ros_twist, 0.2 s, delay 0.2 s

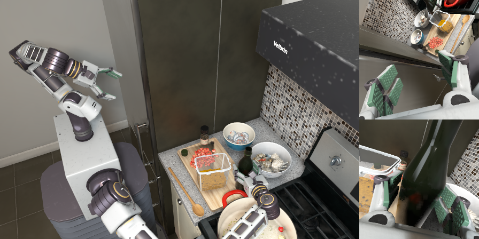R 603 -256 146, 21 95 -25, 98 -22 -1, 75. L 184 97 488, 75 -12 -65, -54 -67 -50, 82. Camera 49 -896 1192, 28 68 -68, 91 -41 -3

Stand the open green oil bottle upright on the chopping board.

right_twist: {linear: {x: -0.012, y: -0.062, z: 0.017}, angular: {x: 0.00, y: 0.00, z: 0.00}}
right_gripper: {position: 0.075}
left_twist: {linear: {x: 0.000, y: 0.000, z: 0.000}, angular: {x: 0.00, y: 0.00, z: 0.00}}
left_gripper: {position: 0.082}
